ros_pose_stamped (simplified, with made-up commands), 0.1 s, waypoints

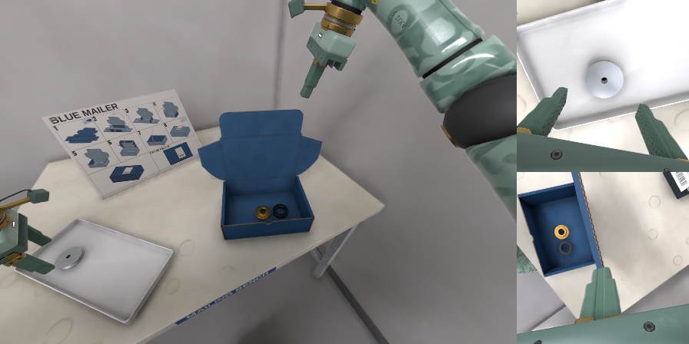R 615 -116 362, 14 25 -96, 98 7 16, 0. L 354 519 69, 3 -4 -100, -70 -71 1, 84. Base. Head 0 42. Camera 176 0 495, 74 0 -67, 0 -100 0
right_pose: {position: {x: 0.6148, y: -0.1164, z: 0.3618}, orientation: {x: -0.666, y: -0.732, z: -0.141, w: 0.032}}
right_gripper: {position: 0.0000}
left_pose: {position: {x: 0.3542, y: 0.5186, z: 0.0694}, orientation: {x: 0.926, y: -0.377, z: 0.019, w: 0.012}}
left_gripper: {position: 0.0840}
base: {forward: 0.0000, left: 0.0000, turn_left: 0.000}
head: {pan: -0.002, tilt: 0.732}

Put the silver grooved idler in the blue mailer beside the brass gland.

right_pose: {position: {x: 0.6155, y: -0.1169, z: 0.3617}, orientation: {x: -0.666, y: -0.732, z: -0.140, w: 0.033}}
right_gripper: {position: 0.0002}
left_pose: {position: {x: 0.3682, y: 0.5058, z: 0.0258}, orientation: {x: 0.926, y: -0.377, z: 0.018, w: 0.011}}
base: {forward: 0.0001, left: -0.0003, turn_left: -0.001}
head: {pan: -0.011, tilt: 0.734}
